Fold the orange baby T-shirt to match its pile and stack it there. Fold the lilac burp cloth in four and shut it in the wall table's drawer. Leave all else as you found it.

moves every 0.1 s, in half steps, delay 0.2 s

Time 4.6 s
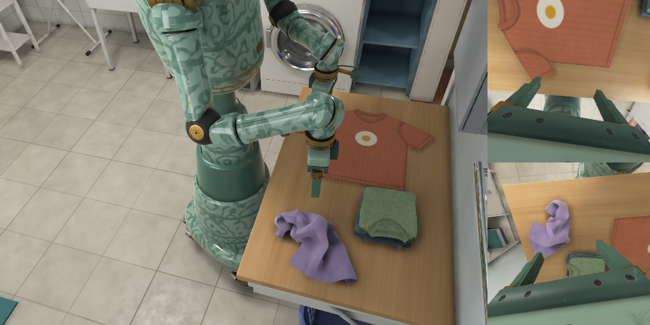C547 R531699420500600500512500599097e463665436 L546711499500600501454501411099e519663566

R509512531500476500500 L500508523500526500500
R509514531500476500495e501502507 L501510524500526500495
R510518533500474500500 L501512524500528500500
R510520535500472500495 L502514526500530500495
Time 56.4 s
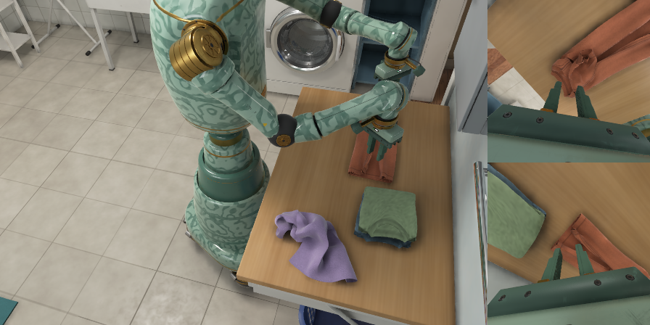C547 R581724461500600500445500583027e512692458 L604721526500600501412501453028e561675583

R498498501
L500500500
R500502500500504500500 L500502500500504500507
R500506500500510500500 L498504501500512500500
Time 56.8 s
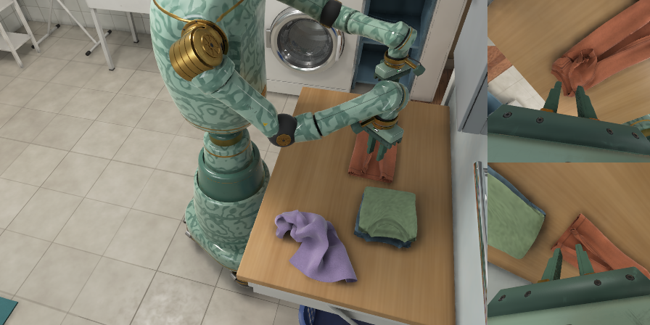C547 R581724461500600500445500583027e512692458 L604721526501600500412501452028e561675583

R500508500500516500500 L497508502500518500512
R501510502500520500500 L497510502500522500500
R501512502500524500503 L497512502500524500511
R501514502500526500500 L497512502498526501500
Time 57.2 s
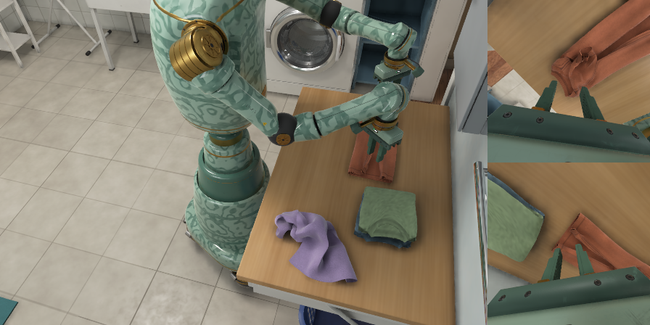C547 R581725461500600500452500588027e511693461 L604722526501600501408501461045e560676583

R501516502500528500500 L497514502498530501513
R501518502500530500500 L497516502500534500500
R501518502499534498500 L497516502500534500515
R501520502499536498500e499502518 L495516504500536500500
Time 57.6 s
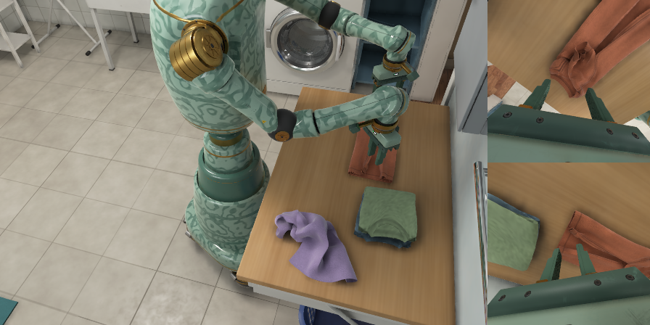C547 R582728461500600501470499595030e511693466 L603725526500600500402500481069e559677583

R501520502498534501503 L495518504499536498500
R501518502500532500500 L497518502499536498500
R502516503500532500500e500500503 L497516502500534500500
R501516502500530500500e499502496 L497514502500532500500
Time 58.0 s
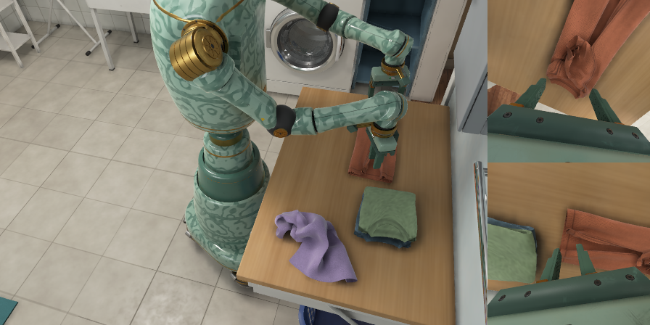C547 R582733461500600500495500600033e511693470 L603729527500600500400500507084e558679584

R502516499500528500500e499500496 L497514502500528500503
R501514502500524500500e499502496 L497512502500524500500
R501510502500522500500e499502496 L497510502500522500500
R500510500500518500500 L497510502500520500500
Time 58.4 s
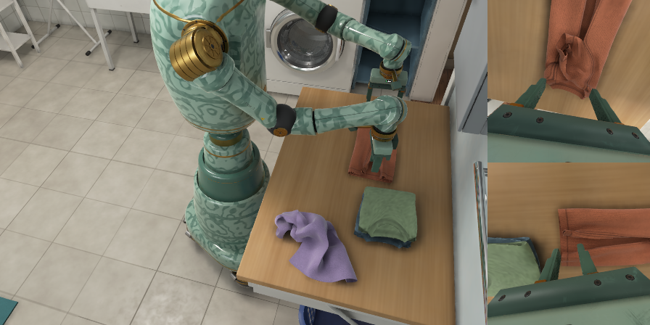C547 R583737461500600500517500599033e511693469 L602733528500600500404500529087e557680584

R500506500500514500500 L498506501500516500500
hold
R500500500
hold
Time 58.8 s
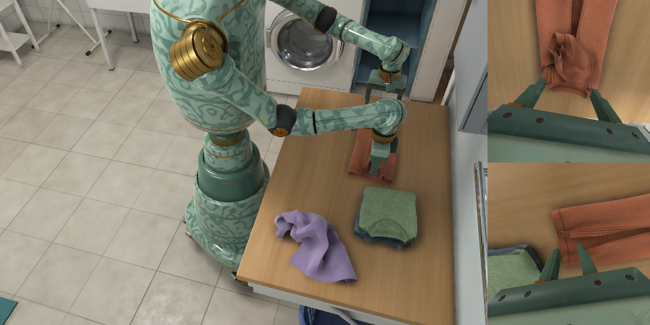C547 R583738462500600500528500596033e511693470 L602734528499600500409499542087e557681584

hold
hold
hold
R498498501 L498498501
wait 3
L499502498
L499506498
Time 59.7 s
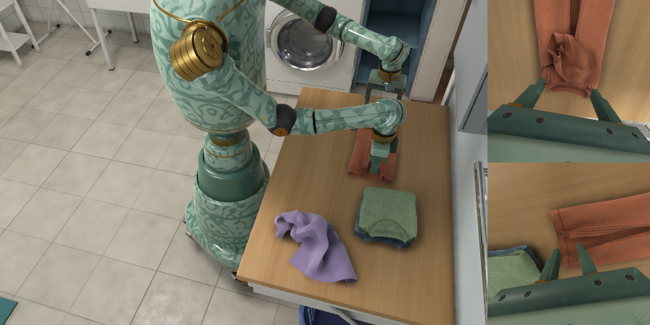C547 R583738462500600500528500596033e511693470 L602734528499600500409499542087e557681584

L498510501
L498510501
L498510501
L499510498
